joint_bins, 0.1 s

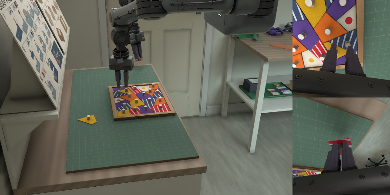R joints 80 77 -99 114 -72 7 7, 340 -364 929, -14 25 -96, -87 -48 0, 10. L joints 90 -3 -111 79 -69 4 64, 457 -58 919, 0 -1 -100, 95 -32 0, 22. Torso joints 470. Base. Camera 574 1246 1499, -15 -88 -44, -99 17 -1

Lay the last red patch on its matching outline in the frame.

128 110 130 128 125 122 130 0 129 133 125 125 129 130 117 83 128 128 128 128
